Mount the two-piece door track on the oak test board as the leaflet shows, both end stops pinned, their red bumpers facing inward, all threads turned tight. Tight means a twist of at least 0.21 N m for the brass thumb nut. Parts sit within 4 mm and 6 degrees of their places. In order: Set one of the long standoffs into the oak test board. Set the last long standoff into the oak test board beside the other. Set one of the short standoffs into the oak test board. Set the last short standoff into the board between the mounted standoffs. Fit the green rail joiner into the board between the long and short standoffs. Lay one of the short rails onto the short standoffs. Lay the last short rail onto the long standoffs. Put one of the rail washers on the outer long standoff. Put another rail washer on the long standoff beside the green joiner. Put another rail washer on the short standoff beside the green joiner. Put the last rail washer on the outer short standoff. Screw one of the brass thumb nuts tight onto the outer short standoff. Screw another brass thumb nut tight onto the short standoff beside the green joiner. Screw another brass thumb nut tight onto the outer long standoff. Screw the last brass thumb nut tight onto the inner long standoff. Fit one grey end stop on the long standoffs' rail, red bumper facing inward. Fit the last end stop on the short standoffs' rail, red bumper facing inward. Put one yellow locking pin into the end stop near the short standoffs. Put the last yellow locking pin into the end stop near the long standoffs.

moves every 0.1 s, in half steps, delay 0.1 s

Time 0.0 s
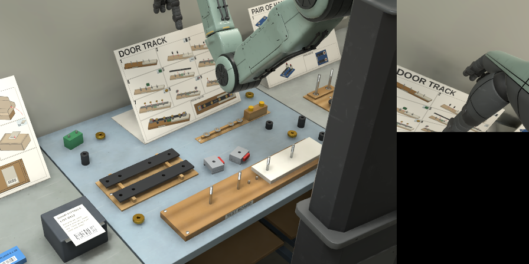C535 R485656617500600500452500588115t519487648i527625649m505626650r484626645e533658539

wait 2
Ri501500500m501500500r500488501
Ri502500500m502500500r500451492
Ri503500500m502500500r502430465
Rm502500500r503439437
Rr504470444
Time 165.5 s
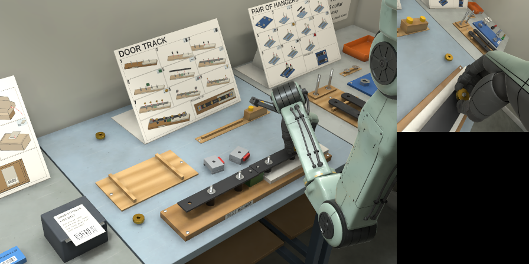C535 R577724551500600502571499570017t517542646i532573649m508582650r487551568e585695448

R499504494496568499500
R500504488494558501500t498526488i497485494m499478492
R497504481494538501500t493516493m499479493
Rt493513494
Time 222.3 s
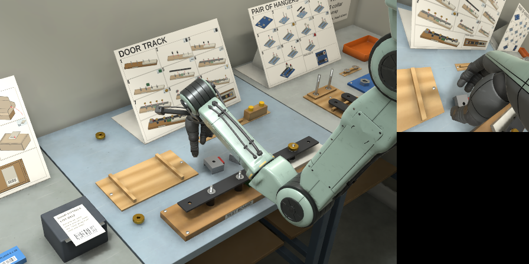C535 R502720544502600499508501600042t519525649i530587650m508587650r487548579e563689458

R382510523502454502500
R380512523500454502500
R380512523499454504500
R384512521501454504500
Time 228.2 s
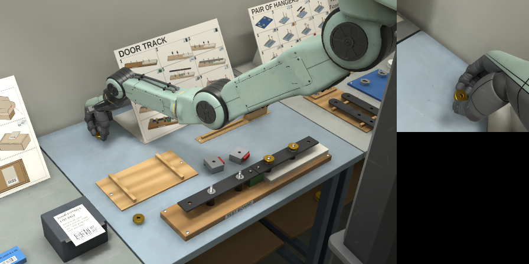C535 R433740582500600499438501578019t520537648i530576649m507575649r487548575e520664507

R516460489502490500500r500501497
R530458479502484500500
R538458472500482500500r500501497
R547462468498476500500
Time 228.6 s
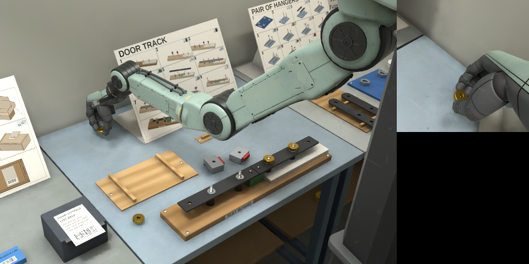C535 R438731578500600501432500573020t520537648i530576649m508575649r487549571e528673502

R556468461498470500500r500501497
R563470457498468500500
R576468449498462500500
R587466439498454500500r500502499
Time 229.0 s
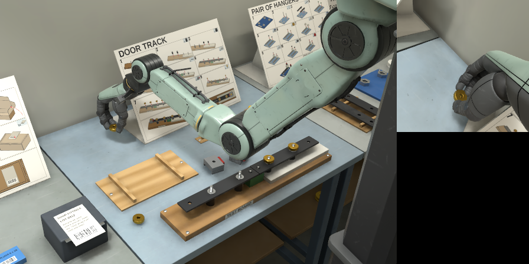C535 R451724570500600500417500556020t520537648i530576649m508575649r487550568e540682495

R594466434498452498500
R597466435498450498500
R598466433498448500500
R596466432498450500500
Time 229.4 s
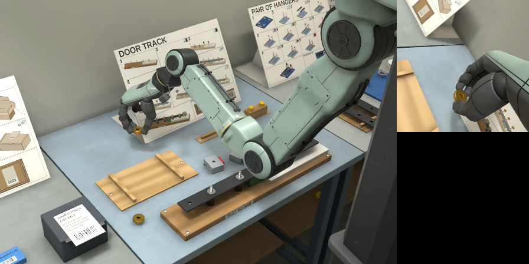C535 R471716555499600501402499522020t520537648i530576649m508575649r487552568e554689488

R598466433496450497500
R597470435496450497500
R586486441496454497500
R573506448496460497500
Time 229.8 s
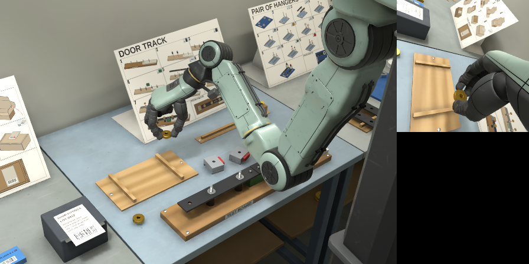C535 R492709540499600502401499485020t520537648i530576649m508575649r487552568e562692483

R547522468496474497500
R523530486498488498500
R509522496
R502508498498498498500
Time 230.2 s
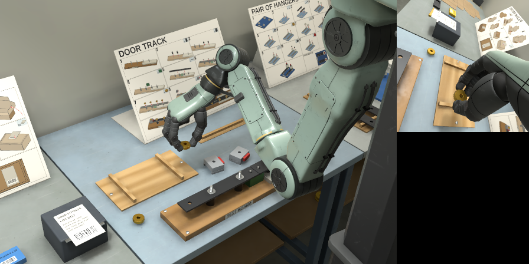C535 R501714534499600501405500469020t520537648i530576649m508575649r487552568e565693479

R500500500498500498500
hold
B499500500
B493500500
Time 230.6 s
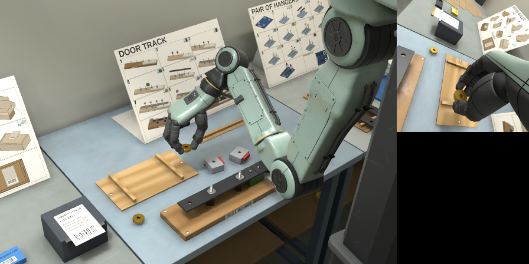C535 R501714534500600500405500469020t520537648i530576649m508575649r487552568e565693480

B481500500
B468500501
B457500501
B451500501
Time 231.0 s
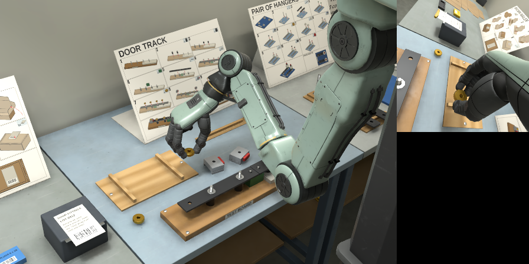C535 R506715526501600500405500469020t520537648i530576649m508575649r487552568e571693469

B450500500
B455500500
B463500500
Rt501523492i499488496 B475500501
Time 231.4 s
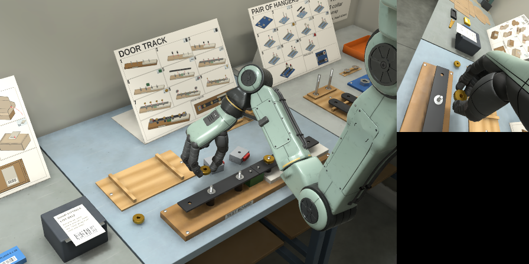C535 R516714506500600500405500469020t520537648i530576649m508575649r487552568e580693451

B489500501
hold
hold
hold
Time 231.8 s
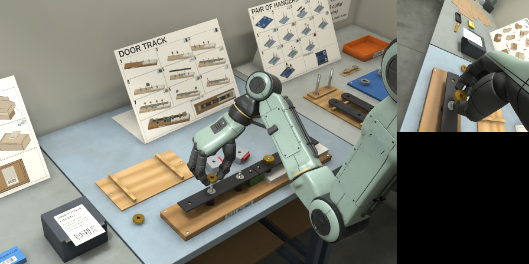C535 R518714502500600500405500469019t519537648i531576649m508575649r487552568e582693449

hold
hold
hold
hold
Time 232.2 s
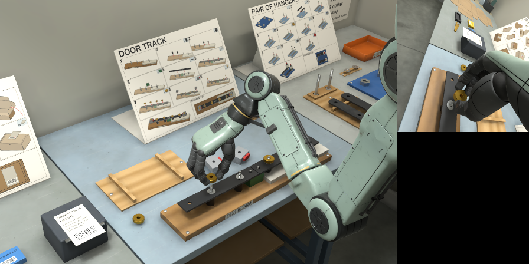C535 R518714502500600500405500469019t519537648i531576649m508575649r487552568e582693449

R499506504
R501512504
R504514503
R504516503
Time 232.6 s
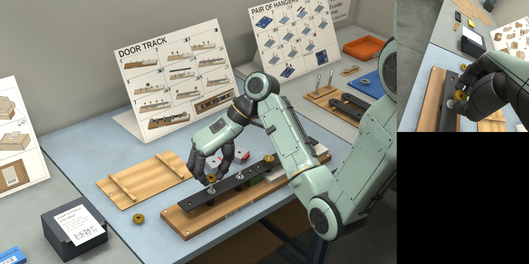C535 R518716503500600500405500469019t519537648i531576649m508575649r487552568e582693448

R501516504
R499516504
R500516502
R500516500t503523493
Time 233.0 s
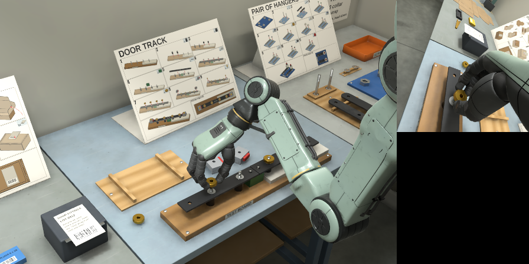C535 R518720504500600500405500469019t519537648i531576649m508575649r487552568e582694448

R500516500
R500514500500504502500
R500508500500524502500
R500502500500548500500
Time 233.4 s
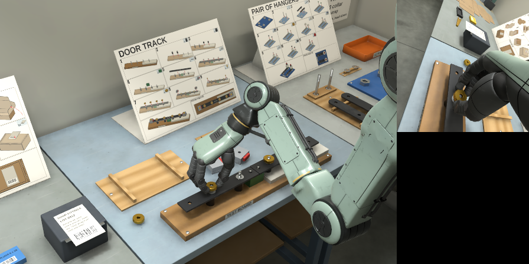C535 R518723504500600500404500472019t520537648i531575649m508575649r487552568e584694445

R498500500500566498500
R498500500502570500500
R500500500502546502500
R500500500
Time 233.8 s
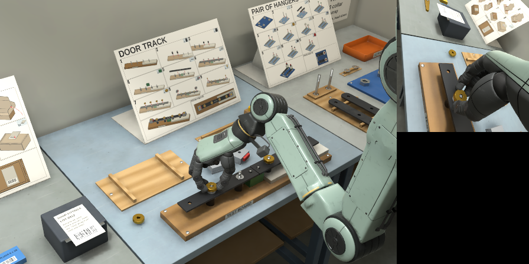C535 R518723504500600500402500517019t519537648i531575649m508575649r487552568e589696434

hold
hold
R496500501t502513497i499494499m500494498
Rt499500500i500499500m500499500
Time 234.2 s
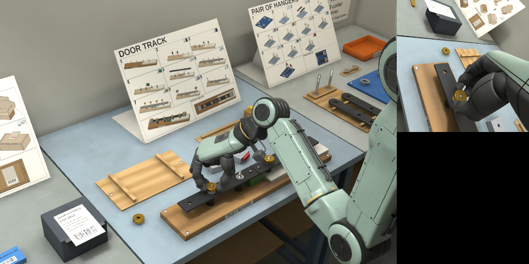C535 R518723504500600500402500520019t519536649i531575649m508575649r487552568e590696433

R494502501t500500499i500501500m500501500
R493502503t500500499i500501500m500501500
R493502503i500502500m500502500
R493502503t500502500i500502500m500502500
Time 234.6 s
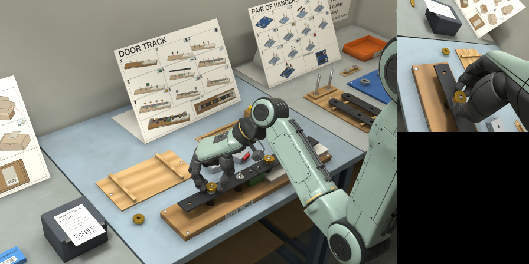C535 R517723504500600500402500520025t519532649i531576649m508575649r487552568e589696434

R493502503t500499500i500506500m500506500r500500501
R493502503t500495499i500510500m500509500r500498505
R493502503t500492499i500512500m500512500r500499506
R494500501t500489499i500512500m500512500r500499506
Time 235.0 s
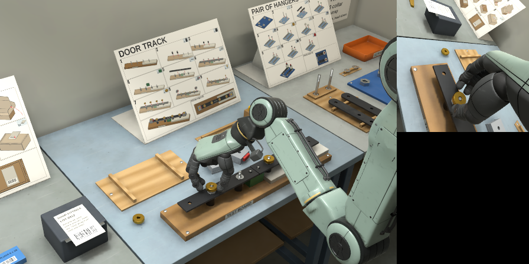C535 R516723504500600500402500520038t519526649i531584649m508583649r487551570e589696434

R496500501t500490500i499508501r500499506
R496500501t500496500i499503500r500498505
R496500501t500501500r500498504
R496500501i500499500r500499503
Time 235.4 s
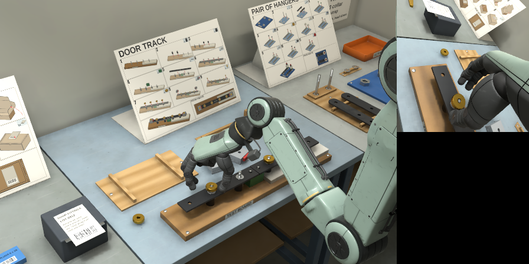C535 R515723505500600500402500520057t519517648i531593650m508593649r487549578e588696435

R496500501
R496500499
R498500500
hold
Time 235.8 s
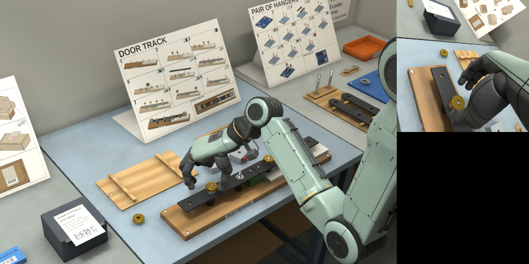C535 R514723505500600500402500520055t519518648i531592650m508593649r487548580e588696435

Rt501502501
hold
R496500497t501503501
R484500487
R469502478
R460500486500500500500t502506499
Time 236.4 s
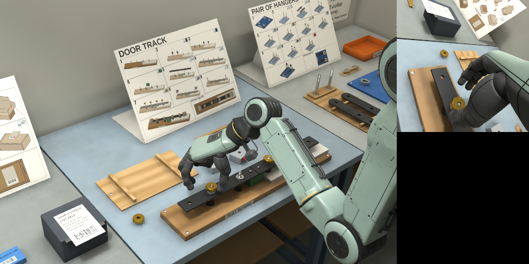C535 R513723503500600500402500520059t518514649i531592650m508593649r487548580e588696435

R457500502t501510499
R463500524t498512499
R478500541t495511499
R504500545t491509499
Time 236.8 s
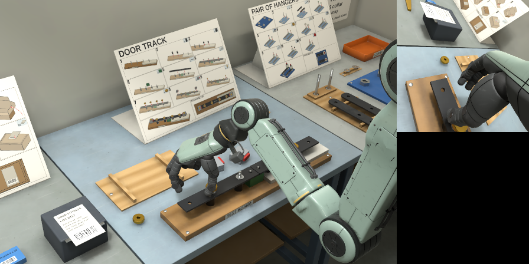C535 R505723504500600499402500521053t528520649i531592650m508593649r487548580e584695440

R525500539t489503499
R538502517t492497499
R542502495t495493500
R531500477t499491501
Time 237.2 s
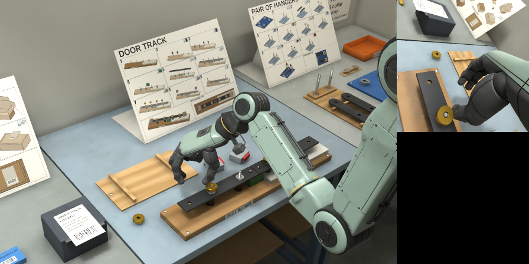C535 R510723510500600500402500520044t515529647i531592650m508593649r487548580e585695440

R517502464t501491501
R495502460t505492501
R478502465t509496501
R463500481t512501501
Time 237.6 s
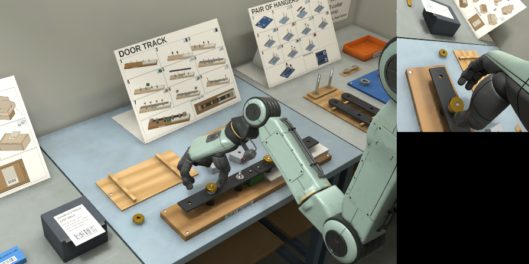C535 R512723504500600500402500520061t510513648i531592650m508593649r487548580e588696435

R455500500t511508501
R461500521t506513501
R477500538t500516500
R502500543t495513500
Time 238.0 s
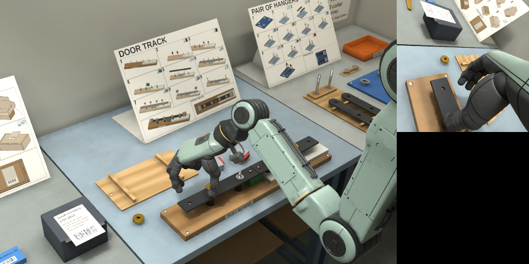C535 R505724504500600499402500521060t530513649i531592650m508593649r487548580e584695439

R523500541t492510499
R536502523t490501500
R543502500t487493501
R535504476t488486502
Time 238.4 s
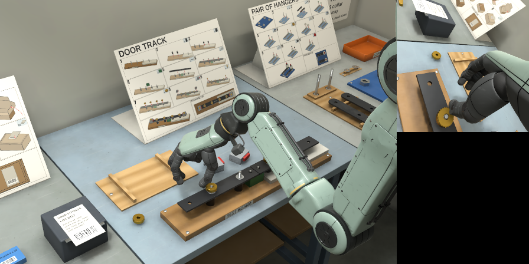C535 R509723510500600500402500521036t524537646i531592650m508593649r487548580e585695440

R523504462t493480502
R502504458t501479502
R481504462t507485502
R463502479t511494501
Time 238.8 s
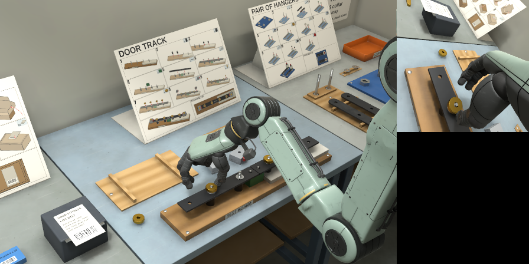C535 R512724504500600500402500520060t508514648i531592650m508593649r487548580e588696435

R456502498t512502501
R461500521t510511501
R477498538t505517501
R500500545t496520500
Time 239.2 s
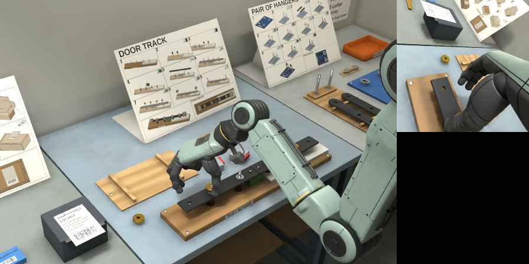C535 R505724504500600499402501521071t530503648i531592650m508593649r487548580e584695439

R519500542t494517500
R531500528t487518499
R538500513t481515500
R533502498t477510500
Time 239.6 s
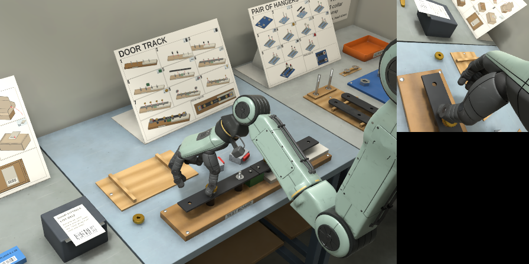C535 R509724507500600499402500522051t544523647i531592650m508593649r487548580e586695439

R521502488t474501501
R500504480t473498501
R479504480t476498499
R463502491t474501497
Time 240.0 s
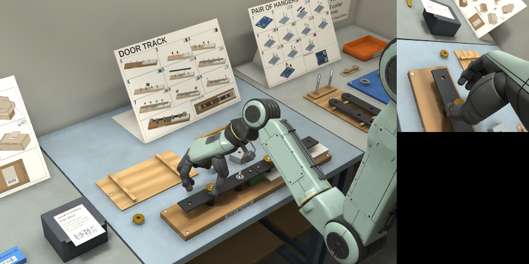C535 R512724502500600499402500521050t525523649i531592650m508593649r487548580e588696434

R458502508t479503497
R464502530t482508497
R479502549t483509497
R502500555
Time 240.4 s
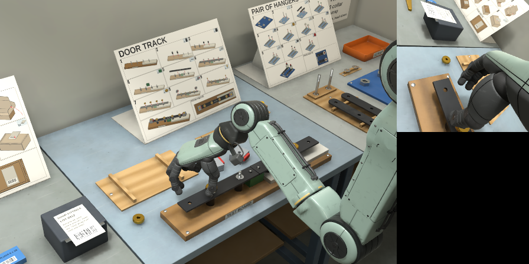C535 R505724502501600499402501522058t523515649i531592650m508593649r487548580e584695439

R523502553t475509497
R538504525t494497500
R542498495t512494502
R547498468t517494503
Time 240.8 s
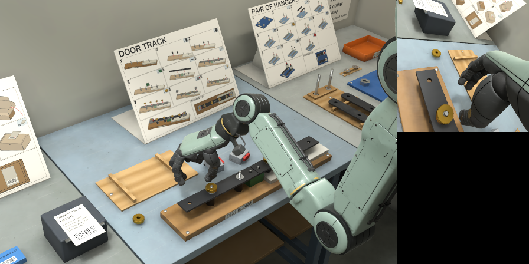C535 R510724511500600499402500521048t503526646i531592650m508593649r487548580e585695440

R546500458t514495502
R529500473
hold
R500502502
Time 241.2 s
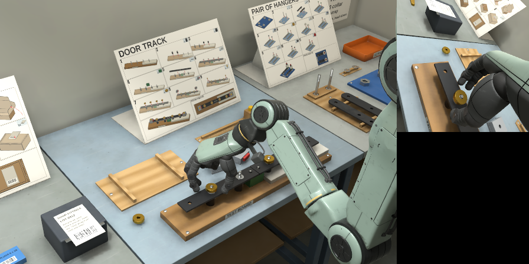C535 R518724504499600500402499520053t519520649i531592650m508593649r487548580e590696433

hold
R496500499
R483498503
R467498504
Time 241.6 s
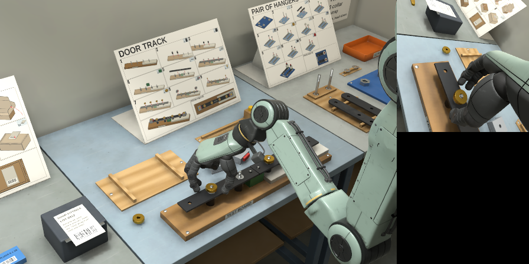C535 R517724504500600500402500520053t519520649i531592650m508593649r487548580e589696434

R465498493
R467500482
R462500485
R459500501t502511500
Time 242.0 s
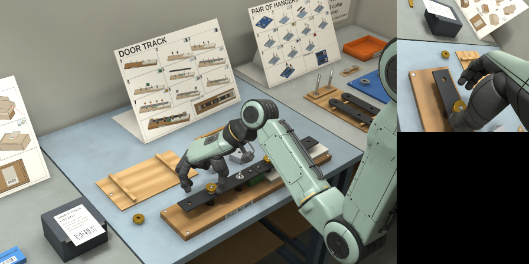C535 R510724502500600500402500520063t519511649i531592650m508593649r487548580e587696435

R465500524t499513499
R478500541t496514499
R502500545t491511499
R525500539t488505499
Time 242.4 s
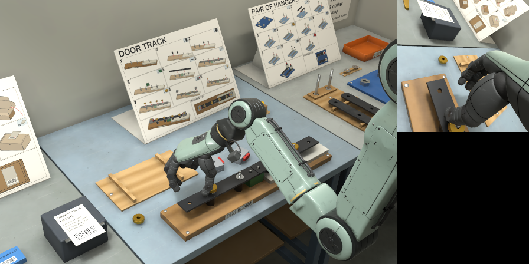C535 R504724506500600500402500521049t526525648i531592650m508593649r487548580e583695441

R539502517t491499500
R543502498t494494500
R531500475t498492501
R517500464t501491501
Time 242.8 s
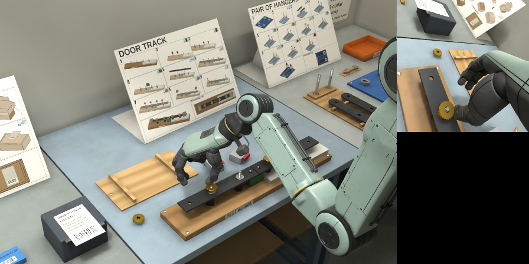C535 R512724509500600500402500520046t513528647i531592650m508593649r487548580e586695438

R497502463t506492501
R478502465t510496501
R463500479t512501501
R456500498t512508501
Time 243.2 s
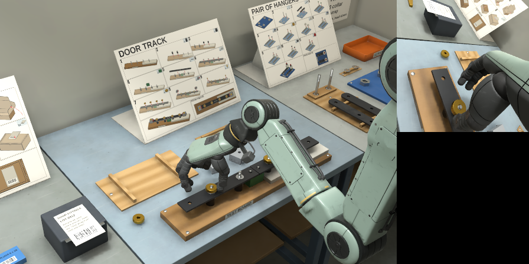C535 R511724502500600500402500520065t514509648i531592650m508593649r487548580e587696435

R461500521t507514500
R476500540t501516500
R502500545t495514500
R523500541t489511500
